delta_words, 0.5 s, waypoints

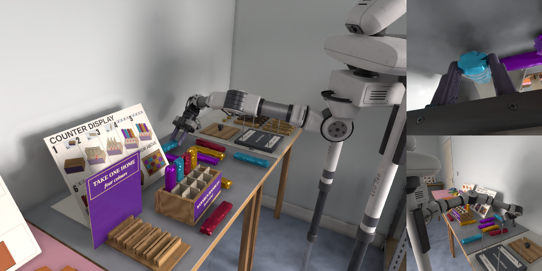R -114 595 1269, -43 71 -56, 80 1 -60, 39. Base. Camera 633, 1 40 91, 100 -3 0

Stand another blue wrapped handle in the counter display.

R right 4 up 204 near 7 tipaway 25 ccw 12 tipleft 20 close 3 B500500500
